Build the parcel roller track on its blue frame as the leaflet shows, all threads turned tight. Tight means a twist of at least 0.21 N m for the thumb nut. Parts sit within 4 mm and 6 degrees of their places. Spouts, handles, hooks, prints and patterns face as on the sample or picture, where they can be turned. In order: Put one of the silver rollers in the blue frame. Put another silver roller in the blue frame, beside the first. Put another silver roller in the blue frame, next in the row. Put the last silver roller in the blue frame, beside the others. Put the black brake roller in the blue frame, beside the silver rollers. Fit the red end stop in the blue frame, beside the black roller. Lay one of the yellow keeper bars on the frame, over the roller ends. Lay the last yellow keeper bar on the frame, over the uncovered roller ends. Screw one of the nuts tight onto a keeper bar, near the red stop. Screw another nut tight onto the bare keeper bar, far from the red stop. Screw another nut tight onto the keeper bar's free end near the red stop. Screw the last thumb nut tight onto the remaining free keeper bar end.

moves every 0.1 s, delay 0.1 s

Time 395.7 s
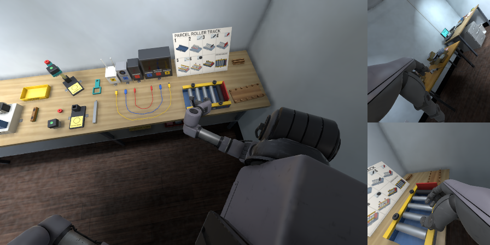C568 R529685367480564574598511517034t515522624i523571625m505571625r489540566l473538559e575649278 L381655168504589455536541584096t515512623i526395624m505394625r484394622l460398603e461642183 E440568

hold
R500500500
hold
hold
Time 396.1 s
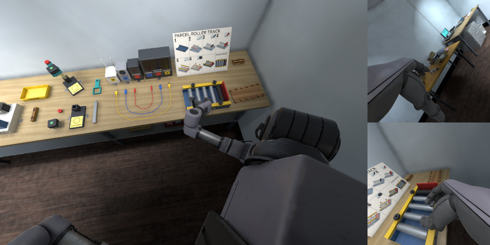C568 R529685367480564574598511517034t515522624i523571625m505571625r489540566l473538559e576649278 L381655168504589455536541584096t515512623i526395624m505394625r484394622l460398603e461642183 E440568

hold
hold
hold
hold
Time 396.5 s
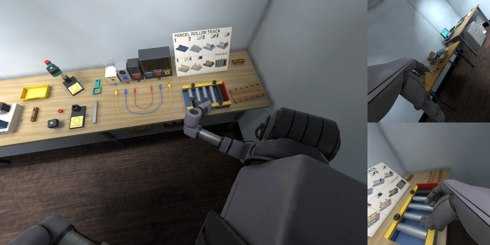C568 R529685367480564574598511517034t515522624i523571625m505571625r489540566l473538559e576649278 L381655168504589455536541584096t515512623i526395624m505394625r484394622l460398603e461642183 E440568

hold
hold
hold
hold
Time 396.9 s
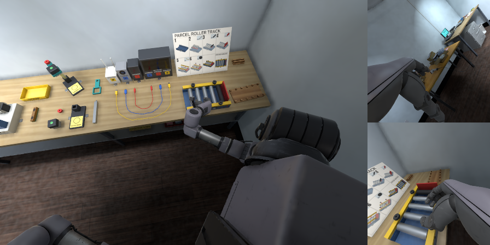C568 R529685367480564574598511517034t515522624i523571625m505571625r489540566l473538559e576649278 L381655168504589455536541584096t515512623i526395624m505394625r484394622l460398603e461642183 E440568

done
